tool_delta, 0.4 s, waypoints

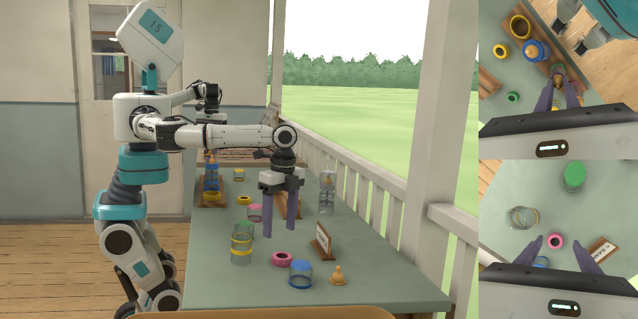R 118 404 974, -1 100 1, 77 0 63, 78. L -116 322 1638, 0 100 0, -90 0 44, 24. Base. Camera 493, 0 21 98, 100 -2 0

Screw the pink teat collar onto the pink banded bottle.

R475493535500499494500 L500500500500500500498 B500500500
